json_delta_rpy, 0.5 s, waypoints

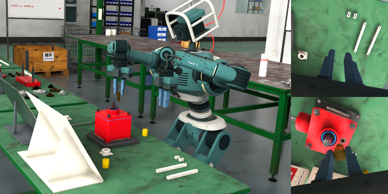R 480 31 246, 0 -1 -100, -54 84 0, 23. L 430 307 249, 0 -1 -100, 1 100 -1, 20. Base. Camera 1423 1581 654, -56 -80 -23, -82 56 6

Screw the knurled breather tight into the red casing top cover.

{"right": {"position": {"x": 9.2, "y": 12.7, "z": -35.1}, "rotation": {"roll": 0.4, "pitch": -0.3, "yaw": 5.0}, "grip": 0.16}, "left": {"position": {"x": -0.1, "y": -0.5, "z": 0.3}}, "base": {"forward": 0.0, "left": -0.2, "turn_left": 0.0}}
